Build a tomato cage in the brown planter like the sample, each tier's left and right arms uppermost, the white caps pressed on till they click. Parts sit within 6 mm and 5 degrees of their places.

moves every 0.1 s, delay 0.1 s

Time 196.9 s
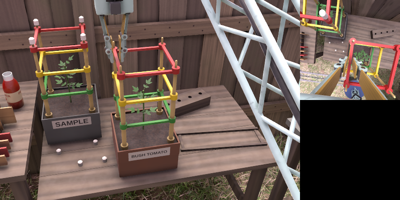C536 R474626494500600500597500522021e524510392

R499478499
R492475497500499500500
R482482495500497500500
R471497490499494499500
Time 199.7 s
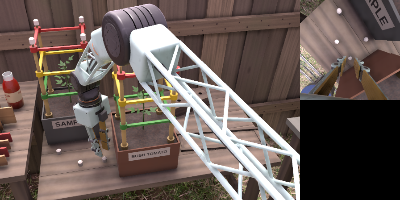C536 R454732482511599497553497585034e495571410

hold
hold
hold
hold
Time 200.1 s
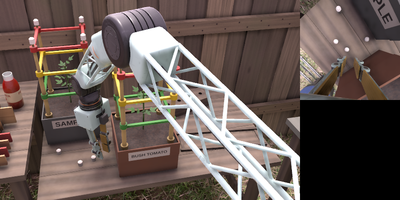C536 R454734482510599498552497585034e495572410

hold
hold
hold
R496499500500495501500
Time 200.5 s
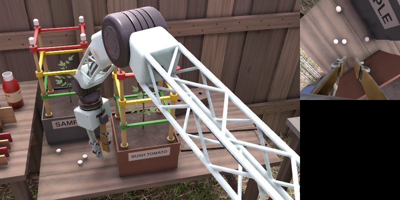C536 R454734482510599498552497585034e495572410

R491499501500490502500
R486498501500486503500
R483499501500483503500
R482498501500482504500
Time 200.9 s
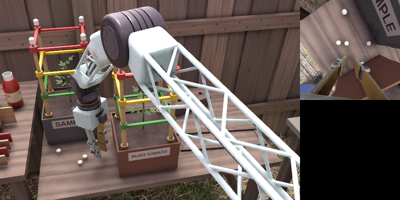C536 R451733483508600499541498591034e494572409

R483499501500483504500
R485499501499485504500
R487500501499486503500
R489502501500488503500
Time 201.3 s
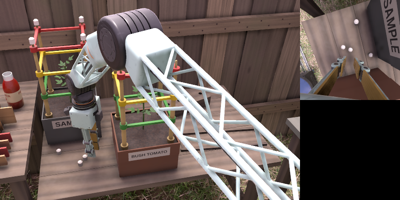C536 R444733483503600500517500599034e492573409

R490504500500491503500
R495514500500495502500
R498524500
R500526500
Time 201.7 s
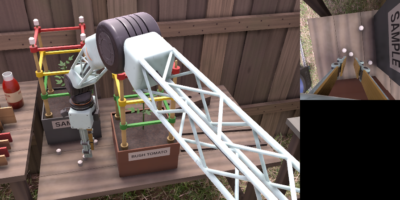C536 R440735484501600500503500600034e491576409

R500518501
R500509500
hold
hold
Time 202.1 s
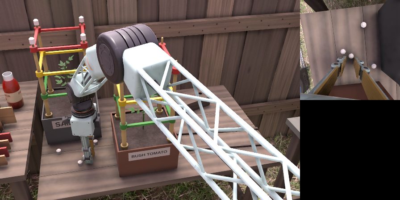C536 R440743484500600499503500600034e491582410

hold
R500488500
R500476500500499500500
R499475501500496500500
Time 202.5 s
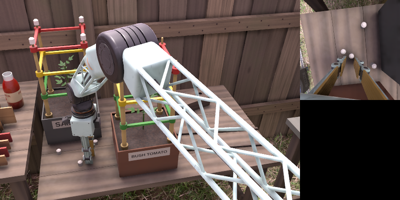C536 R440742484500600500503500600034e491581410

R499486500500493500500
R498495500500491500500
R497497500500491500500
R497500500499490499500
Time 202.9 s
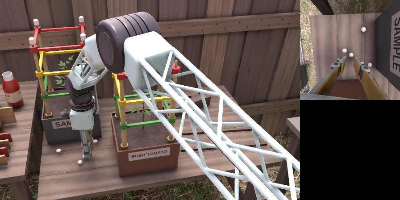C536 R439734484499600501494499600034e491574409

R498499500499489499500
R497498500500489500500
R497499500500490500500
R497499500500489500500
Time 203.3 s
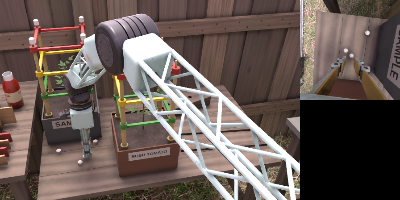C536 R438734484500600500479500598034e491576408

R497499500500488500500
R497499500500488500500
R496499500500488500500
R497499500500488500500
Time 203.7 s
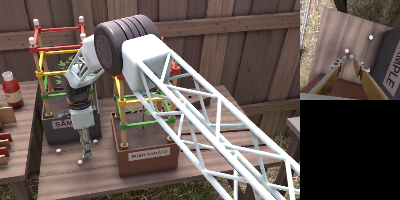C536 R437733484500600500462500593034e490576408

R497499500500489501500
R497499501500490501500
R498499501500490500500
R498499500500490500500
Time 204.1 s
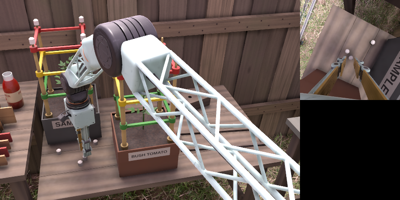C536 R435733484500600500447500585034e490576408

R497499500500490500500
R497501500500490500500
R497506500500491500500
R499515500
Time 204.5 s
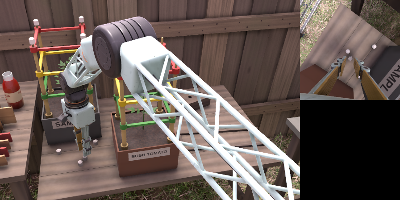C536 R434733484500600500435500576034e489577408

R500524500
R500525500
R500518501
R500508500
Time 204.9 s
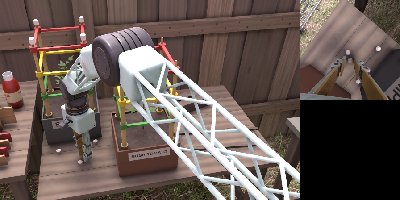C536 R434741484500600499432501573034e488585409

R500503500
hold
R500500500
hold
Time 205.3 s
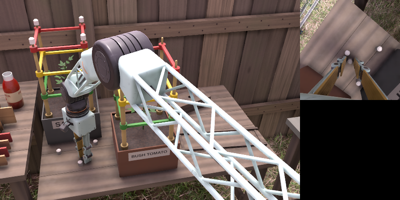C536 R434743485500600500432500573034e488586409

hold
R500500500500499500466
hold
hold
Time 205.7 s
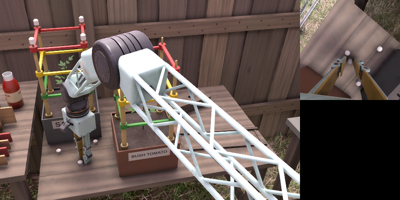C536 R434743484500600500431500573034e488586409

hold
hold
hold
R500492500
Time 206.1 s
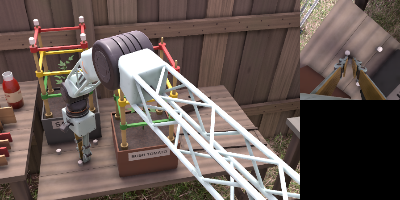C536 R434743484500600500431500572018e488586409

R500479500
R502463502
R505452505
R508446507
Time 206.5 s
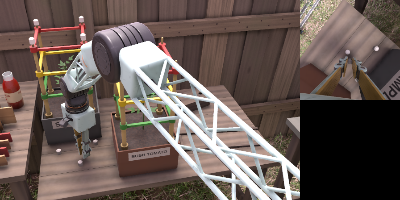C536 R434735485499600501431499572018e489578408

R510444509
R510445510
R510444511
R510444511
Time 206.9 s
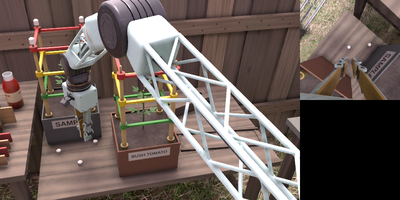C536 R438712488499600501431499572018e494562406

R510444510
R510444510
R510444511
R510445511
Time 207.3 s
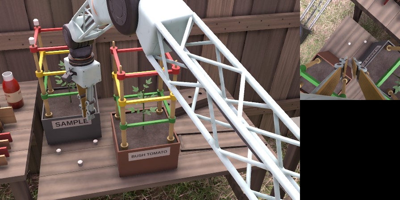C536 R443688492499600500431499573018e500548404

R511445511
R511445512
R511445511
R510445511
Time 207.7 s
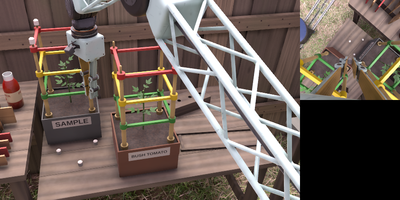C536 R448661497499600500431499573018e507536402

R510445511
R511446512
R513446512
R515447513
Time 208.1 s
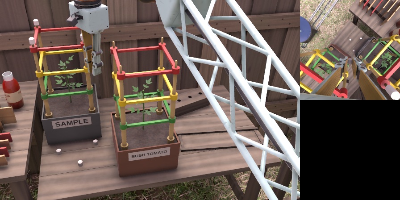C536 R452640501500600500431500572018e510531401

R517448514
R520453515
R523462516
R521476514
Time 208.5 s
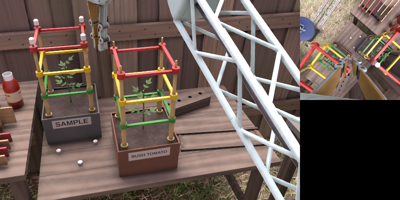C536 R461616507499600500431499573018e517529403

R516488511
R510497507
R504501503
hold
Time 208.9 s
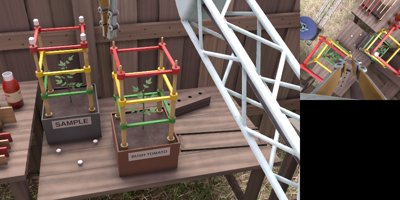C536 R467611511499600499431500573018e519531405

hold
hold
hold
R503502506
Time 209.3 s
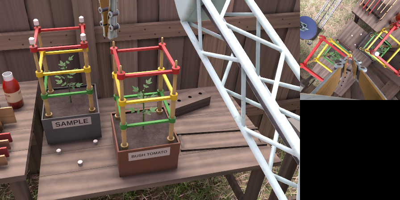C536 R467611511500600500431500572018e519531405

R506504511
R505508510
R503510505
R501510501
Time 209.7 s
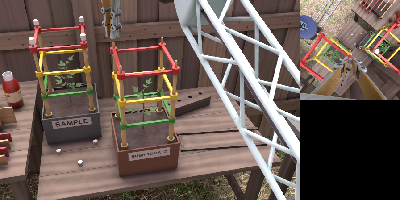C536 R469613514500600499431500572018e520535408

R500512500501500500500
R500513500
R500511500
R500507500
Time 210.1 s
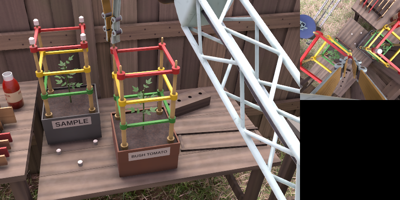C536 R469618514500600500431500572018e520535408

hold
hold
hold
R500501500500500500510
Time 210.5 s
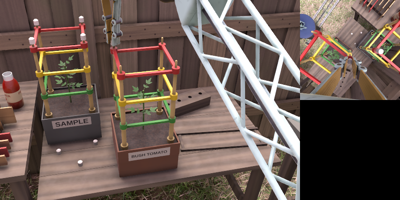C536 R469619514500600500431500572018e520534407

R500501500500500500509
hold
hold
R500497500
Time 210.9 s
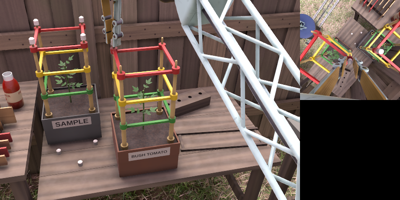C536 R469619514500600500431500572027e520534407

R500487500500501500500
R500478500
R500482500
hold
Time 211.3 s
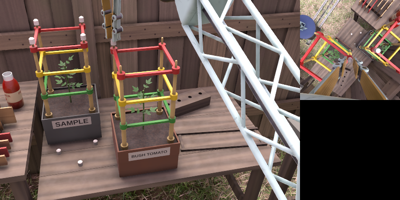C536 R469613514500600500432499573027e520534407

R500501501
R500500500500500500473
hold
R500500500
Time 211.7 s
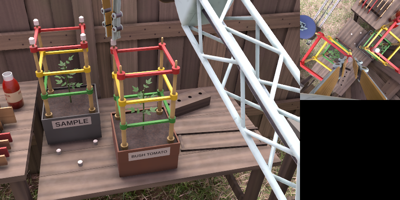C536 R469613514500600500432500573021e520534407

hold
hold
hold
R500501500
R500507500
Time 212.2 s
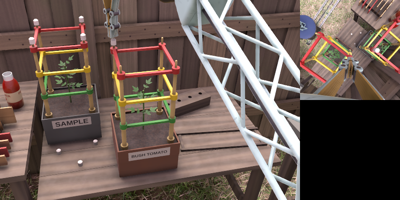C536 R469613514500600500432500573000e520534407

R500513500
R500516500
R500517500
R500518500
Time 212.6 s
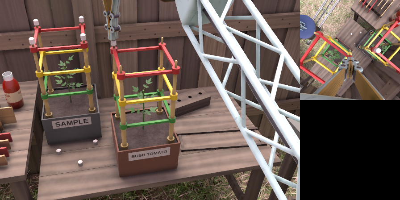C536 R469615514499600501432499573000e520533407

hold
hold
hold
R500506501
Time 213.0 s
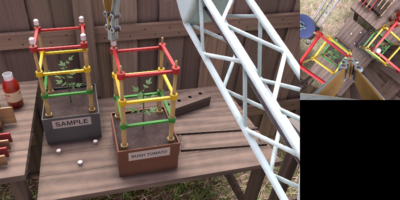C536 R469615514499600501432499573000e520533407

R499493500499500499528
R497483497
R493478491
R485495483
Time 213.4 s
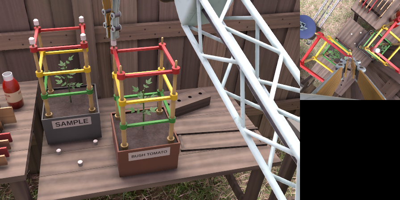C536 R469612514500600500432500573020e520534407

R477517476
R474534475
R477541479
R481547483
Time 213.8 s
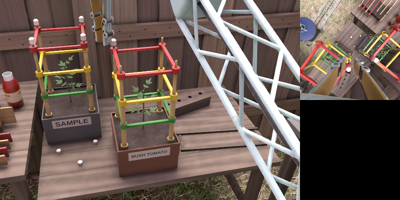C536 R460616506500600500432500573034e515528401

R485550487
R487552488
R487551487
R487550485
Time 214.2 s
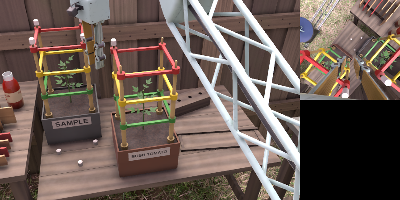C536 R453638500501600500432501573034e510530400

R488550485
R488550485
R487551485
R487551486
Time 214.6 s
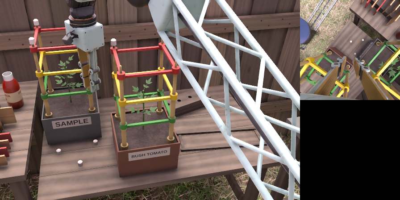C536 R447659494501600500432501573034e505534400

R488551487
R488551487
R487551486
R487552486
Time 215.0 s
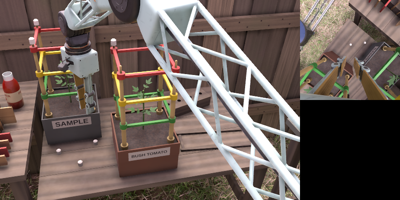C536 R442681488501600500432501573034e499543401

R488552487
R488550487
R488551485
R488551486
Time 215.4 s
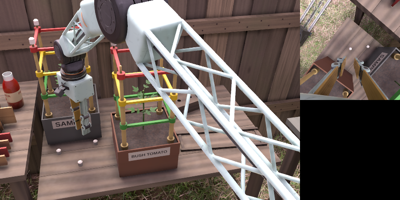C536 R436704482501600500432501573034e493555402

R489551487
R491546490
R493539493
R496528497
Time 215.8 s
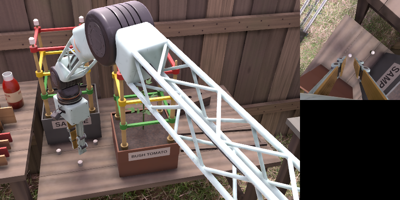C536 R431725477501600500432501573034e487568403

R499519499
R500508500
hold
hold
